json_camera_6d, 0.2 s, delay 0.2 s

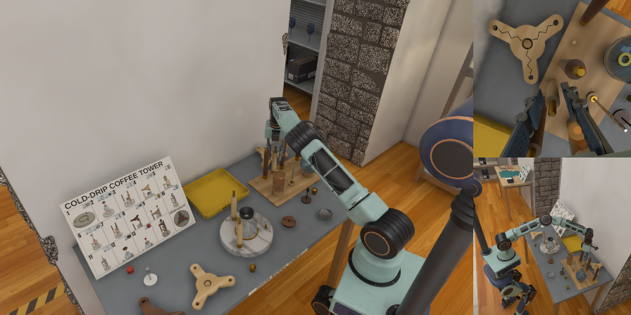R 177 -10 1568, 3 72 69, 98 10 -15, 36. Base. Camera 1846, -1 -78 -62
{"arm": {"position": [0.177, -0.010, 1.568], "rotation": [0.174, -0.683, 0.710, 0.984, 0.100, -0.145], "gripper": 0.036}, "base": [0.000, 0.000, 0.000]}

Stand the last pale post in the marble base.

{"arm": {"position": [0.177, -0.011, 1.568], "rotation": [0.165, -0.684, 0.711, 0.986, 0.095, -0.138], "gripper": 0.011}, "base": [0.000, 0.000, 0.000]}
